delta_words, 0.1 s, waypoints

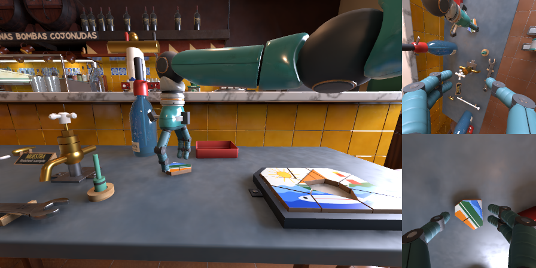R -73 148 352, -1 100 1, 37 -1 93, 69, tips 0 -44 146, 12 42 147, -12 42 146. L -238 -151 195, -1 90 44, 7 44 -90, 61, tips 0 40 146, 12 -38 146, -12 -38 147. Base. Camera 183, 0 21 98, 100 0 0

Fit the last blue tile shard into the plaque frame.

R down 6 away 2 tipaway 1 open 1t500500500i500499500m500500500 L right 0 tipaway 0 open 1t500499500i500500500m500501500 B500500500
